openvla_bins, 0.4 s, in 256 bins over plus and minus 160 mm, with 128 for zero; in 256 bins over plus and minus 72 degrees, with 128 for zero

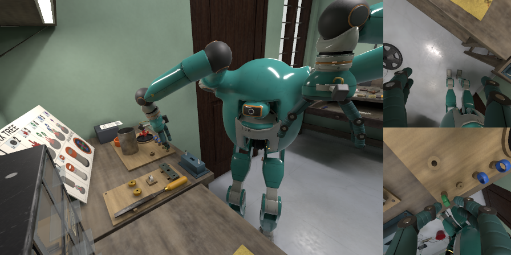R -110 69 801, 29 78 55, -16 -53 83, 25, tips 0 -19 147, 12 20 148, -12 27 146. L 293 18 414, 8 92 38, -91 -9 40, 126, tips 0 75 145, 12 -74 147, -12 -74 147. Base. Camera 415, -8 -92 -38

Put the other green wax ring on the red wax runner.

128 128 128 128 128 128 19 128 133 127 128 120 126 128 128 128 128 128 128 128 128 128 255 128 128 128 128 128 128 128 128 128 128 128 128
